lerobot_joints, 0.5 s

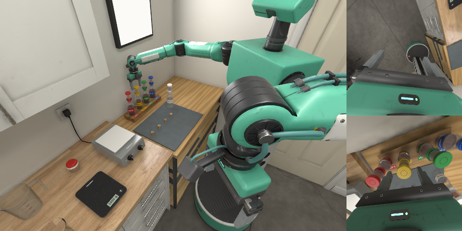R joints 71 65 -81 60 -93 79 -128, 615 -653 249, 0 0 -100, -84 -55 0, 70. L joints -23 127 29 95 123 -87 21, 541 449 589, 0 0 -100, 0 -100 0, 110. Torso joints 886. Base. Camera 689 583 932, -23 -74 -64, -95 30 -1
{"right_j1.pos": 71.3, "right_j2.pos": 64.8, "right_j3.pos": -80.6, "right_j4.pos": 60.4, "right_j5.pos": -93.0, "right_j6.pos": 79.3, "right_j7.pos": -127.8, "right_grip.pos": 63, "left_j1.pos": -23.5, "left_j2.pos": 126.6, "left_j3.pos": 28.6, "left_j4.pos": 94.9, "left_j5.pos": 123.1, "left_j6.pos": -87.3, "left_j7.pos": 20.7, "left_grip.pos": 100, "t1.pos": 885.6, "forward.pos": 0.0, "left.pos": 0.0, "turn_left.pos": 0.0}

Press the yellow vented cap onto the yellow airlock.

{"right_j1.pos": 73.5, "right_j2.pos": 65.9, "right_j3.pos": -80.0, "right_j4.pos": 62.9, "right_j5.pos": -93.5, "right_j6.pos": 82.2, "right_j7.pos": -126.4, "right_grip.pos": 63, "left_j1.pos": -23.4, "left_j2.pos": 126.5, "left_j3.pos": 28.6, "left_j4.pos": 95.0, "left_j5.pos": 123.0, "left_j6.pos": -87.4, "left_j7.pos": 20.7, "left_grip.pos": 100, "t1.pos": 885.6, "forward.pos": 0.0, "left.pos": 0.0, "turn_left.pos": 0.0}
